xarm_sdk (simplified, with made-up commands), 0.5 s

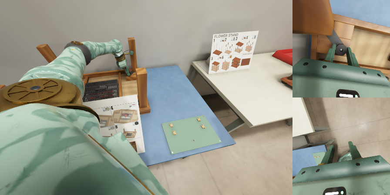R 551 -391 356, 20 -5 -98, -49 -87 -6, 45. L 509 647 70, 22 -15 -96, -52 -85 1, 34. Base. Head 48 50. Camera 173 58 545, 43 48 -77, 74 -67 0
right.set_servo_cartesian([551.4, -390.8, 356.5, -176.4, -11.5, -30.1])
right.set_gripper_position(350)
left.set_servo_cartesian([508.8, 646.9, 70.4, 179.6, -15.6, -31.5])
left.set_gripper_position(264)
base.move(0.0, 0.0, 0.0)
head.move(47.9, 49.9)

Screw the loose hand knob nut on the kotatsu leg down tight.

right.set_servo_cartesian([551.1, -391.5, 356.3, -176.3, -11.5, -30.1])
left.set_servo_cartesian([508.5, 647.0, 69.8, 180.1, -15.4, -49.3])
left.set_gripper_position(0)
base.move(-0.2, -0.1, 0.0)
